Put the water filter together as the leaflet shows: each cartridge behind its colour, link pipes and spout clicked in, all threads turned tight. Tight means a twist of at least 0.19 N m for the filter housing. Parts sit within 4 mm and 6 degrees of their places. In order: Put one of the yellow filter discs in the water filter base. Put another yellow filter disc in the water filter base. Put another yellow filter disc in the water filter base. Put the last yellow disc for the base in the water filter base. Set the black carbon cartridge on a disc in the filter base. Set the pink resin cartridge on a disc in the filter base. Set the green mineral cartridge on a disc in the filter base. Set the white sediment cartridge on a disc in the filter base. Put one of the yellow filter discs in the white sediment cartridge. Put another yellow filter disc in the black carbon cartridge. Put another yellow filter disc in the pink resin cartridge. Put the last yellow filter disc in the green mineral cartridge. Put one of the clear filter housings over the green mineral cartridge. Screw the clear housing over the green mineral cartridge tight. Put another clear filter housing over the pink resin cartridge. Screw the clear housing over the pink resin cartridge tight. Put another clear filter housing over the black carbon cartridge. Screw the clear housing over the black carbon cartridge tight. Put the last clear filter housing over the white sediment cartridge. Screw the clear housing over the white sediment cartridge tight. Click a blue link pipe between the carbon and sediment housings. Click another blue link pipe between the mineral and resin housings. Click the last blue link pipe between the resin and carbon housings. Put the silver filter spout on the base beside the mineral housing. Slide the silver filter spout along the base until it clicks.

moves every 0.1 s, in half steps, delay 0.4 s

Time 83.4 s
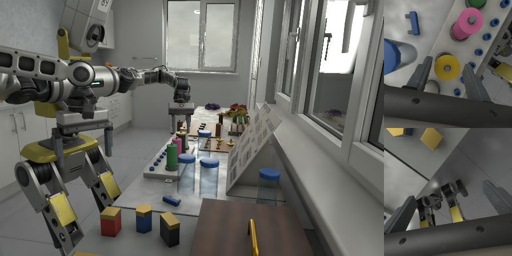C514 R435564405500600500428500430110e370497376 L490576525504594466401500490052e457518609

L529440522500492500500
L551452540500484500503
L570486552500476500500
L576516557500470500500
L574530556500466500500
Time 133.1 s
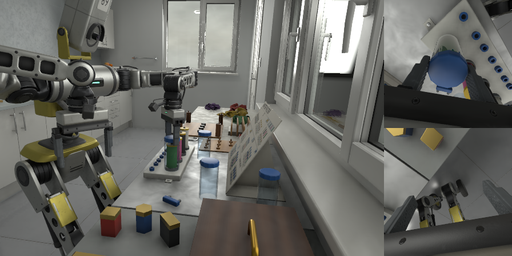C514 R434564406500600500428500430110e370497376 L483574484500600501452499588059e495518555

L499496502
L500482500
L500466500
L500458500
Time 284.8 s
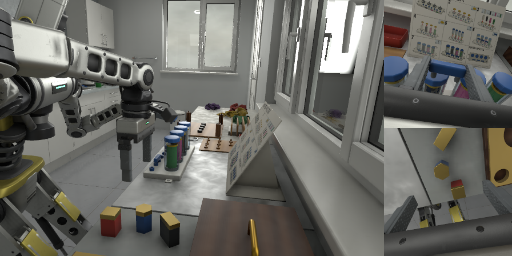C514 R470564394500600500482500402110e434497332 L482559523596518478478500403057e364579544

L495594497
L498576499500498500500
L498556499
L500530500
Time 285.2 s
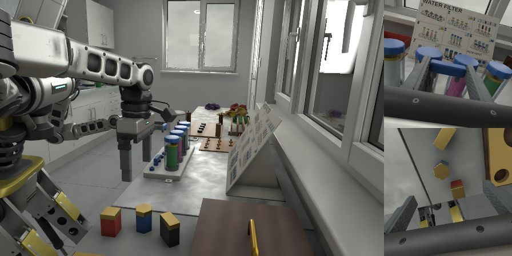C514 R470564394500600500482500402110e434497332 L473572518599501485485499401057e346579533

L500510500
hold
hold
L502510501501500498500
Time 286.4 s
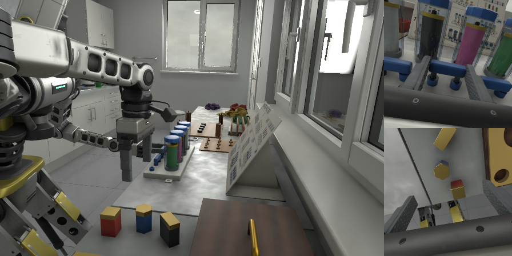C514 R470564394500600500482500402110e434497332 L472592518599499485485500401057e348577538

L501526498
L500536500
L502544501
L503544499
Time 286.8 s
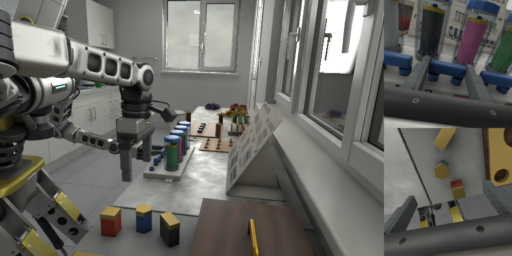C514 R470564394500600500482500402110e434497332 L472595518599500485485500401057e349577539

L503542499
L503530499
L503516499
L503506499
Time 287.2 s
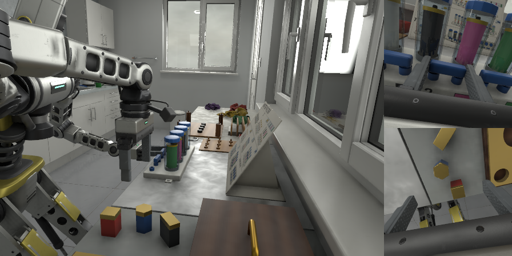C514 R470564394500600500482500402110e434497332 L472595518599495485485501401057e350577540

L503496499
L503494499
hold
hold
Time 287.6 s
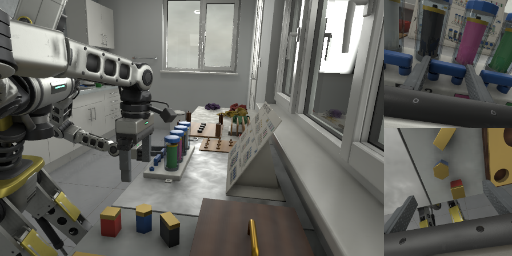C514 R470564394500600500482500402110e434497332 L472595518599497485485500401057e350577539

L503496499
L503500499500500500511
hold
hold
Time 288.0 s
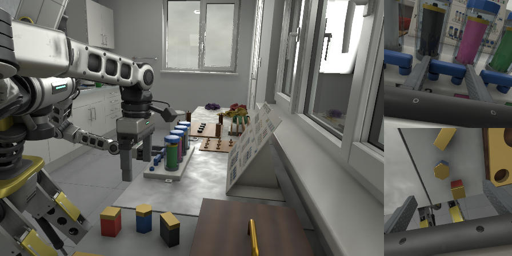C514 R470564394500600500482500402110e434497332 L472595518599499485485500401057e349577538

hold
L497496501
L497466501
L500438504501500503500
L509430531502500510500
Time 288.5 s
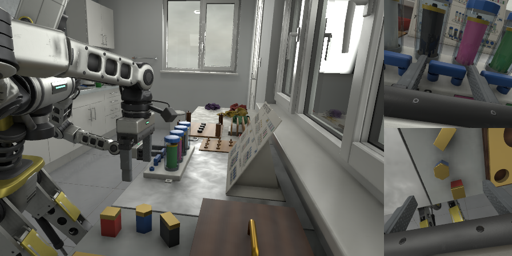C514 R470564394500600500482500402110e434497332 L472595518599499485485500401068e349577538

L516442560502500517476
L520472578504498527500
L521500585505498534500e526470554
L520514583506498537500e532462559
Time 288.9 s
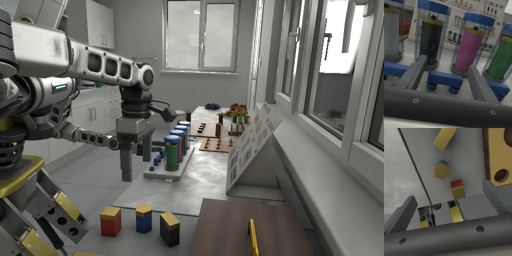C514 R470564394500600500482500402110e434497332 L472588518599500485485500401068e347577537

L517516576507498539500e536454561
L513514570507498539500e539450560
L512514567506498537500e542444558
L512512565506498537500e545440553
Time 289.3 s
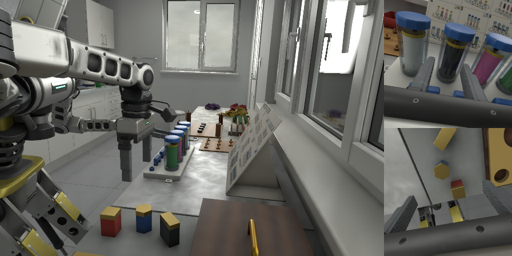C514 R470564394500600500482500402110e434497332 L476581536596522486485500401044e352569549

L511512562505500539500
L511512562507500539500
L511512562507498539500
L508512563506498537500
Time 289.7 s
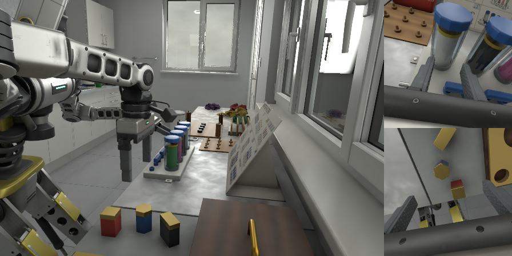C514 R470564394500600500482500402110e434497332 L479585551587549488487500401044e361557562

L506510566506498537500e561488509
L507510569505498539500e569524493
L510510568505498539500e582532486
L512510572508500538500e591518484
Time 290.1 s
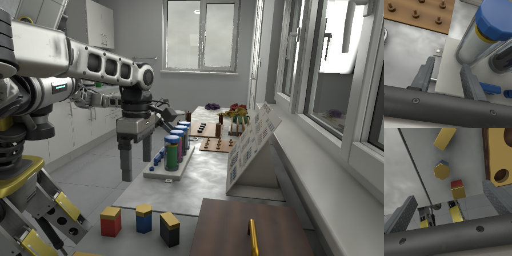C514 R470564394500600500482500402110e434497332 L482587564569572491487500401044e373544570

L513508574506500537500
L514506577505498534500
L515508575505498530500
L513516561503500520500
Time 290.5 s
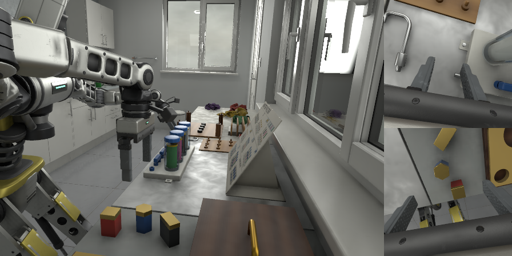C514 R470564394500600500482500402110e434497332 L483589579546588494488500401044e389548568

L509528543503500511500
L505526525
L502514510504498502500
hold
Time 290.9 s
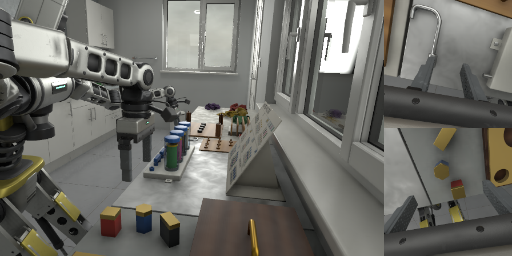C514 R470564394500600500482500402110e434497332 L485591595524597496489499401044e410545563

hold
L502500501
hold
L501506498
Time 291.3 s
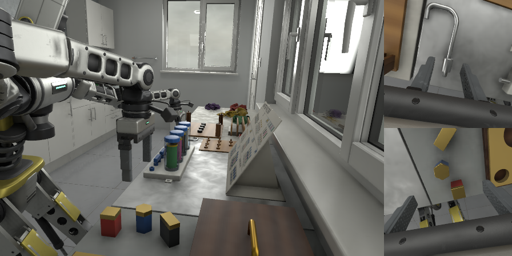C514 R470564394500600500482500402110e434497332 L486595599521598498489500401044e414544561

L498526499
L496542498498502499500
L498544499
L500536500
L500522500
